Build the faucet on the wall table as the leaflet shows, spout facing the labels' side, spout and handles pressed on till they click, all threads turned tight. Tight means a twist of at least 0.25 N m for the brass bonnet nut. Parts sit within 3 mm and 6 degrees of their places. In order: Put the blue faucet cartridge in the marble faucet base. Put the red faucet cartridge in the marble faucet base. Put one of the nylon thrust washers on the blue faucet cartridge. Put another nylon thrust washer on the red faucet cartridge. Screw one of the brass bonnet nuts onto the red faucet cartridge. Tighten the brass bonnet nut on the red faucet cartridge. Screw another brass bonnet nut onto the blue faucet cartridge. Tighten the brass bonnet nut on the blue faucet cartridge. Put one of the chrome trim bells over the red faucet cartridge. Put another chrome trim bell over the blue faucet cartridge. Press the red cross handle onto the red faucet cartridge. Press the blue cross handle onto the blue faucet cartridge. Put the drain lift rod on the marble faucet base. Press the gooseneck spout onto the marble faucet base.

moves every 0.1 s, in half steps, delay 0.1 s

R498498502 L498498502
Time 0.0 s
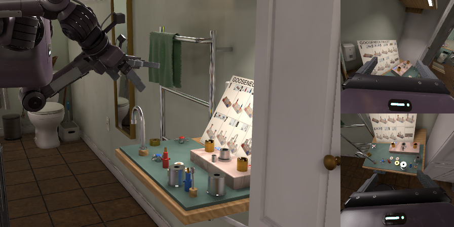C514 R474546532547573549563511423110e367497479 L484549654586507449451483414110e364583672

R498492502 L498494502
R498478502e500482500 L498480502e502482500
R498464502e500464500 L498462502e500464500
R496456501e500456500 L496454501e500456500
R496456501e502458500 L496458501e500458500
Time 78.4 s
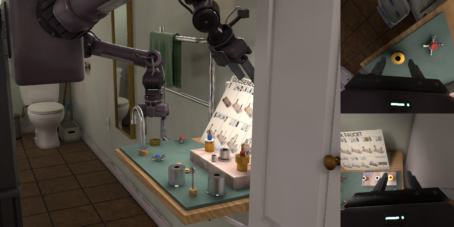C514 R555545538556577529545500411053e497480446 L486618651500600500596500473063e416530666

hold
L496500499
L498514500500498500500e511500498
L500530502e517500495
L502532502e516504493
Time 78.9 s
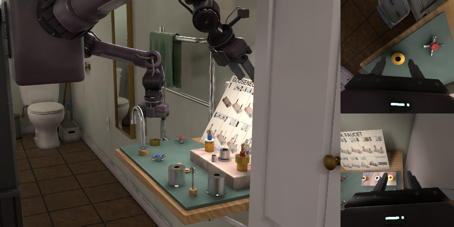C514 R555545538556577529545500411053e496480446 L486620651500600500596500473063e417530666

L502526500
L498514500
L496504499
hold
L498498500502500500467
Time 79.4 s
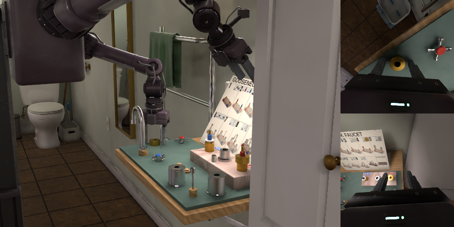C514 R555545538556577529545500411053e497480446 L486626651500600500596500473063e418531665

hold
hold
hold
hold
hold
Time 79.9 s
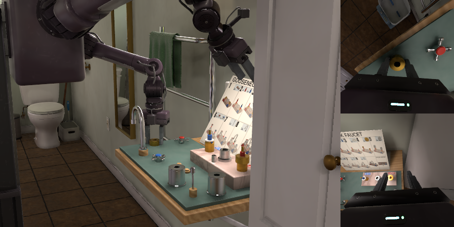C514 R555545538556577529545500411053e497480446 L486626651500600500596500473042e418531665

hold
hold
L498476500
L498450500
L500422498500498500500e503458517
L501408494500494500500e510438520
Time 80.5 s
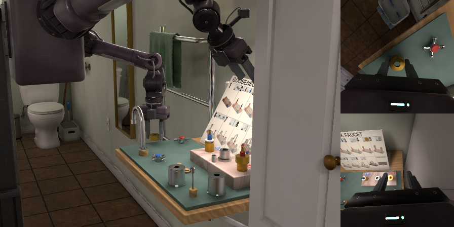C514 R555545538556577529545500411053e496480446 L486619651500600500596500474041e417529666

L511412486500476500500e522442513
L524430470498454500500e538454502
L540454453498430502500e561458490
L553474441500414502500e580454478
L557482438500406500500e586450469
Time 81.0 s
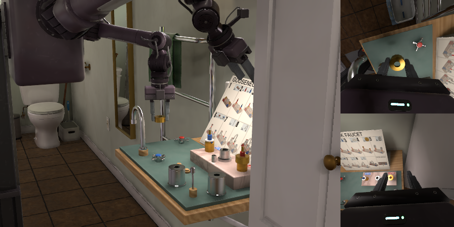C514 R555545538556577529545500411053e497480446 L493600643500600500599500516041e425514669

L557482438500402500500e579450463
L556482438500402500500e581450453
Re505502505 L554480437500402500500e574456450
L554482437500400498500e566472446
L555484440500400498500e563482443
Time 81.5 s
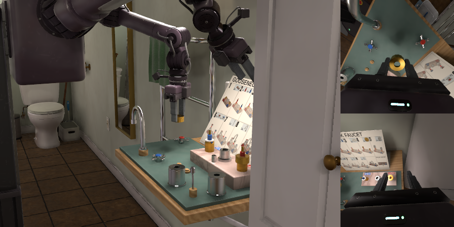C514 R555545537556577529545500411053e497480446 L510596626500600500545500589041e446501658

L557482440498402500500e558486436
L556482438498402500500e556494436
L556484438500402500500e553510431
L553484439498404500500e545524432
L548490446498414500500e541524431
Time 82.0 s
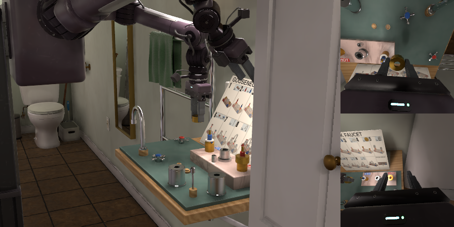C514 R555546537556577529545500411053e497481446 L527592609500600500454500589041e462498641

L539498457500428500500
L522514474500454498500
L506522489500480498500
L498516500
hold
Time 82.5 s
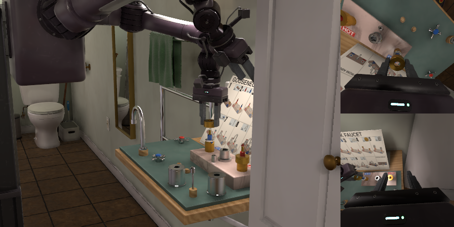C514 R555545537556577529545500411053e497480446 L535594600500600499419501558041e468504628

hold
hold
hold
hold
hold
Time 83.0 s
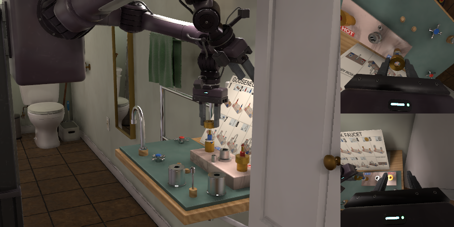C514 R555545537556577529545500411053e497480446 L535595600500600499419501559041e468505627

L493498503
hold
hold
hold
hold
L496508499500494500500e504524489
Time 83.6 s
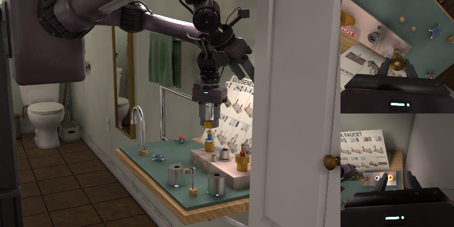C514 R555545537556577529545500411053e497480446 L534595601500600499419501559041e468505628

L498520500500490500500e503536484
L496526499
L496526501500498500500
L496526501
L496522501
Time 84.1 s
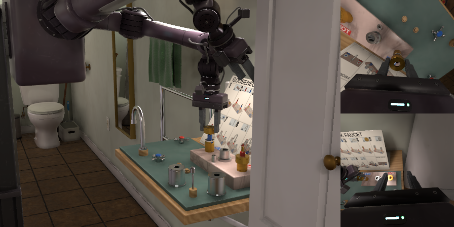C514 R555545537556577529545500411053e497480446 L534600600500600499416500555041e468510626

L496512501
L496504501
hold
hold
hold
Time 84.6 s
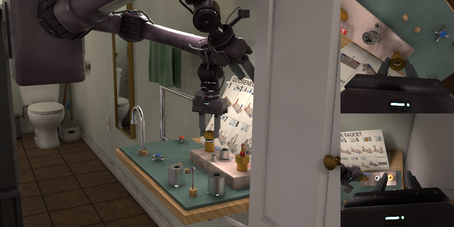C514 R555545537556577529545500411053e497480446 L535604600500600499416500555041e468512625

L496500501
L496504501500500498500
L496508501
L496508501
L496506501
L496506501
